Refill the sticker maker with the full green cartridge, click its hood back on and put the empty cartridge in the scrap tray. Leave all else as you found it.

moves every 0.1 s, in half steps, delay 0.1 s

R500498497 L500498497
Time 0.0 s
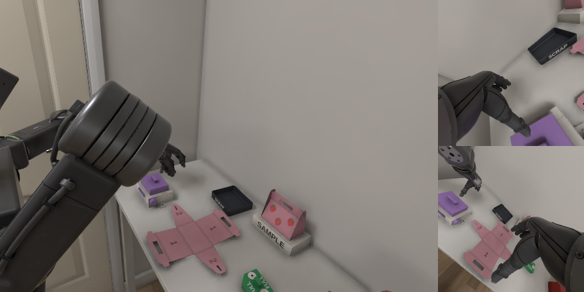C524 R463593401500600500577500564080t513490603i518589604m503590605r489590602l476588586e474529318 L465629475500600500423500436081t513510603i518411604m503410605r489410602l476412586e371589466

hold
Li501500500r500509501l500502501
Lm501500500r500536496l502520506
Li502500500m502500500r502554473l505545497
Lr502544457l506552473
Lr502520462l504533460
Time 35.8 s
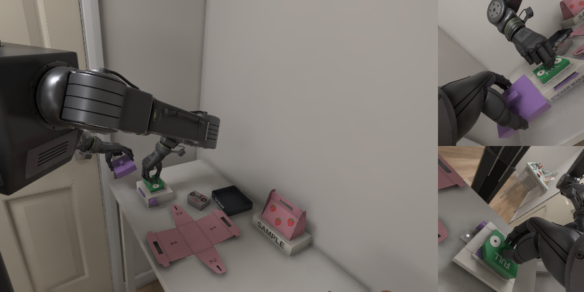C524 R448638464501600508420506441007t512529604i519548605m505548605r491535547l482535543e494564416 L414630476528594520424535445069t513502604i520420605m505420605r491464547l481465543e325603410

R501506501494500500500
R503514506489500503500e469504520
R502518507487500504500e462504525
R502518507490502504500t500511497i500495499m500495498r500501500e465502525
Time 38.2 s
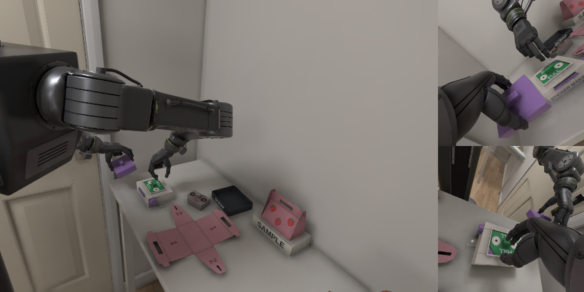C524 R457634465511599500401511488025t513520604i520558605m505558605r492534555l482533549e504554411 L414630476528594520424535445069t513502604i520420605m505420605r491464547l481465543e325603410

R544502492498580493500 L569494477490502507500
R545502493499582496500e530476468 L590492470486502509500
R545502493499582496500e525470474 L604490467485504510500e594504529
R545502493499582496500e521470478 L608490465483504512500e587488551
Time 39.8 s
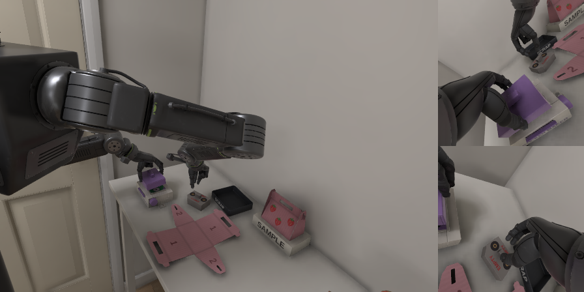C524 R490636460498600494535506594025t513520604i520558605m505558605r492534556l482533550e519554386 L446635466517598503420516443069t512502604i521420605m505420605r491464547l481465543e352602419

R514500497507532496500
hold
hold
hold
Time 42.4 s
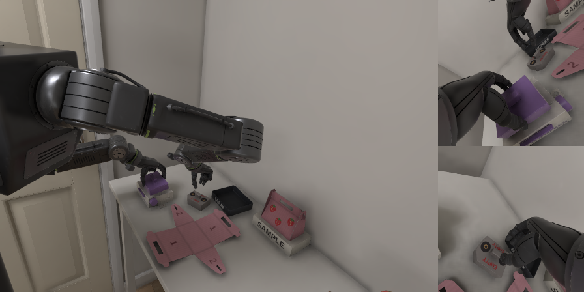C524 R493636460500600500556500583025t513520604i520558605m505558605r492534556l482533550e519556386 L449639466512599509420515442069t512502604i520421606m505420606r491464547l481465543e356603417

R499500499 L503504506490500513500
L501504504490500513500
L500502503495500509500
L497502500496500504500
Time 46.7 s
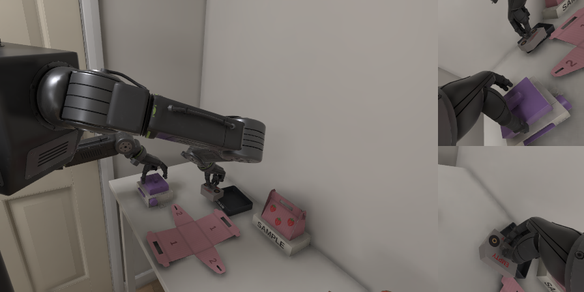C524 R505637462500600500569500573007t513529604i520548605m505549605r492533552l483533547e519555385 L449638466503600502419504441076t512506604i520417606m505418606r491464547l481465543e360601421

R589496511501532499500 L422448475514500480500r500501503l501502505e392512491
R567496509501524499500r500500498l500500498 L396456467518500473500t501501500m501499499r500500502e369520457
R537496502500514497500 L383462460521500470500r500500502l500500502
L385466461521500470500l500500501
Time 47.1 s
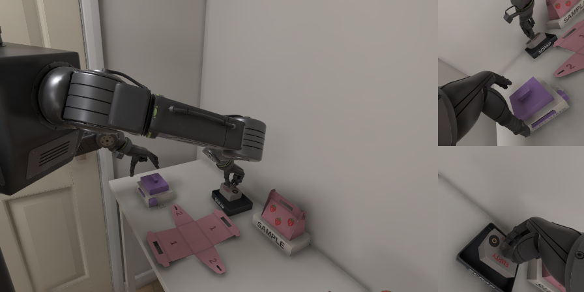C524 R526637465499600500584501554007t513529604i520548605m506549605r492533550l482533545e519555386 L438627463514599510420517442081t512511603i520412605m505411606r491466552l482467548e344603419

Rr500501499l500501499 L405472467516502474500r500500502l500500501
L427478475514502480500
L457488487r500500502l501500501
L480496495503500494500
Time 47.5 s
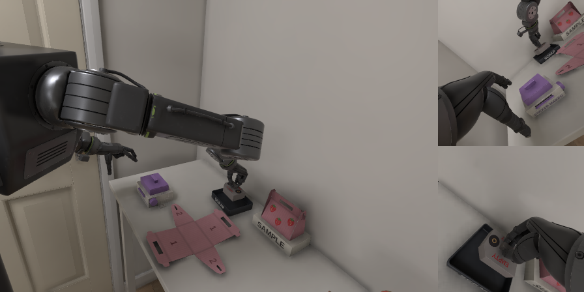C524 R528636465500600500585500552007t513529604i520548605m506549605r492534548l482534543e519555387 L421621457530593521424537446081t513511603i520411605m506411605r491466554l482467549e321602408

Rt502514495r499501499l500501500 L494500497
hold
R499498499
hold
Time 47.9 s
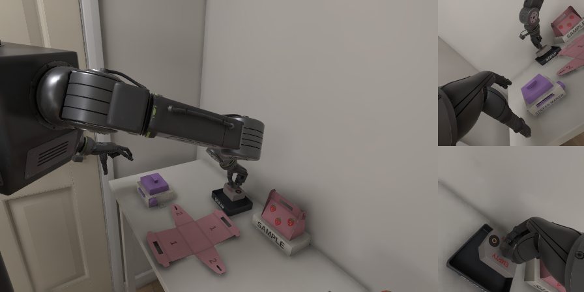C524 R528636465500600500585500552007t513528604i520548605m506548605r491535548l482535543e519555387 L418620457532592522425539446081t513511603i520411605m506411605r491466555l482467550e318601406

R499500499500502500500
R499514499
R499530499497504500500
R500538497496504499500
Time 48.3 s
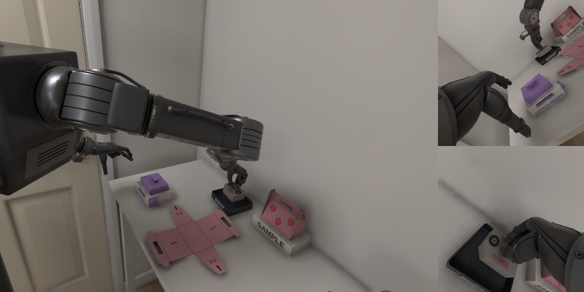C524 R528638465500600500586500551007t513528604i520548605m506548605r491535547l482535543e518556387 L418620457532592522425539446081t513511603i520411605m506411605r491466555l482467550e318601406

R499538499496504499500t501511496i499495498m499495497r500501499
R497532497t500504499i499498499m500498499r500501500
R497526497t500499500i500501500m500501500r500499500
R499514499t500499500i500501500m500501500r500499500
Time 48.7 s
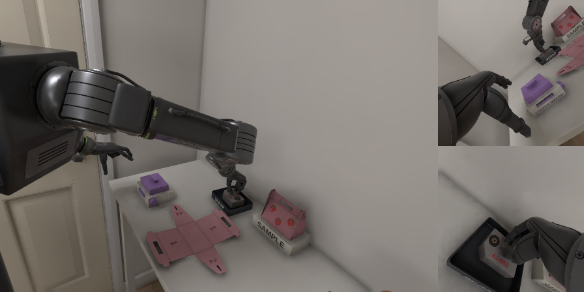C524 R528645465500600497587501549008t513528604i520549605m505549605r491536547l482535543e516560390 L418620457532592522425539446081t513511603i520411605m506411605r491466555l482467550e318601406

R499506499t500498500i500502500m500502500
Rt500498500i500503500m500503500
Rt500495500i500506500m500507500r500500501l500499501
Rt500494500i500508500m500508500r500500503l500500502
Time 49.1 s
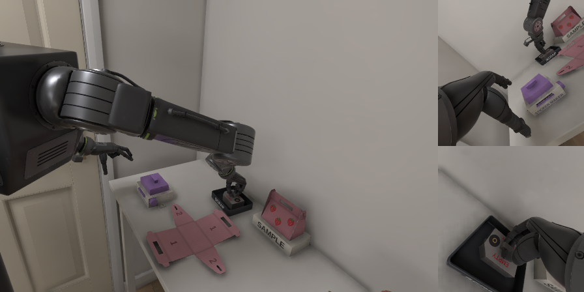C524 R528647465500600497587501549013t513525604i520551605m506551605r491535547l482535543e515561391 L418620457532592522425539446081t513511603i520411605m506411605r491466555l482467550e318601406

Rt500496500r500499503l500499503
Rr500499505
R497484497t500497500i500504500m500503500l501498503
R497462497t500491500i500508500m500508500r500500503l501499503e513476496
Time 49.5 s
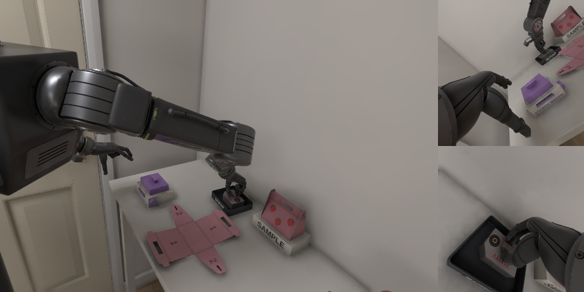C524 R528647465500600497587501549026t513520604i520559605m506559605r492533552l482534546e515561391 L418620457532592522425539446081t513511603i520411605m506411605r491466555l482467550e318601406

R491440495t500486500i500513500m500513500r500500502l501499502
R480426483503500497500t500483500i500516500m500517500
R461420471506500494500t500482500i499516500m500518500r500500501l500500501
R441418457508500491500t500482499i499515500m500518500l500500501
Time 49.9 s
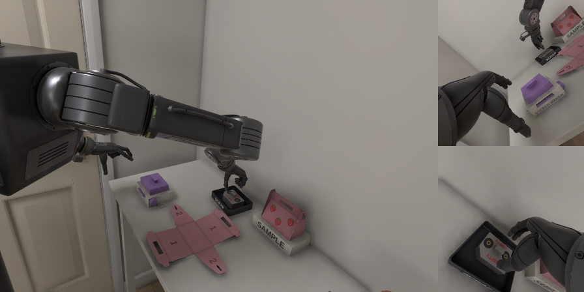C524 R526636463502600499587499549057t513505605i520574605m506574606r492533555l482533549e518556388 L418620457532592522425539446081t513511603i520412605m506411605r491466555l482467550e318602406

R427418449510500487500l500500501
R423420445510500487500i500507499l500500501
R427430452508500489500e512458487
R437444462508500491500e507424521
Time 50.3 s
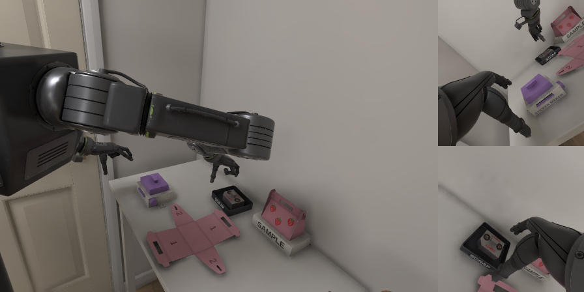C524 R514621455509599505587490549080t513490603i520587605m506589606r492533555l482533550e522551380 L418620457532592522425539446081t513511603i520411605m506411605r491466555l482467550e318602406

R460460473504500493500e502418535
R483478483e498444528
hold
R499498496
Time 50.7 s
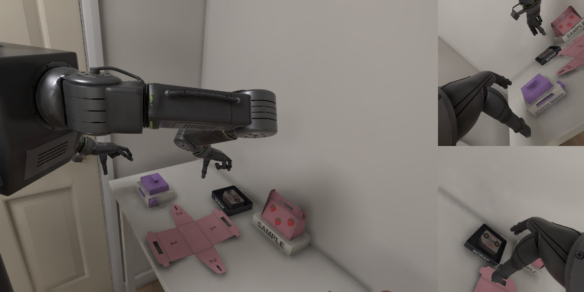C524 R508615450513599508586485549080t513490603i520588605m506589606r492533555l482533550e523539383 L418620457532592522425539446081t513511603i520411605m506411605r491466555l482467550e318602406

hold
hold
hold
hold
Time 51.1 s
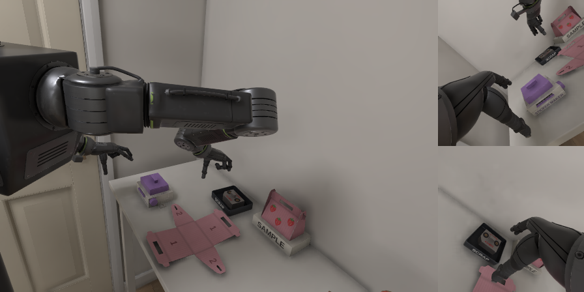C524 R508615450513599508586485549080t513490603i520588605m506589606r492533555l482533550e523538383 L418620457532592522425539446081t513511603i520411605m506411605r491466555l482467550e318601406

hold
hold
hold
hold
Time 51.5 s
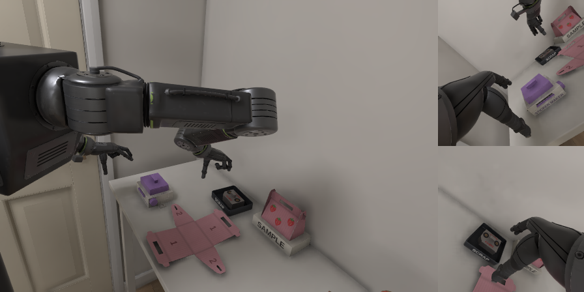C524 R508615450513599507586485549080t513490603i520588605m506589606r492533555l482533550e523538383 L418620457532592522425539446081t513511603i520411605m506411605r491466555l482467550e318601406

hold
hold
hold
hold
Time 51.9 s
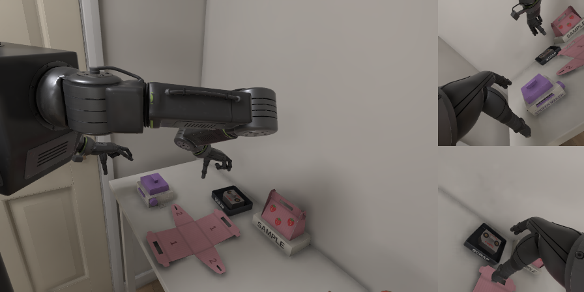C524 R508615450513599507586485549080t513490603i520588605m506589606r492533555l482533550e523538383 L418620457532592522425539446081t513511603i520411605m506411605r491466555l482467550e318601406

done
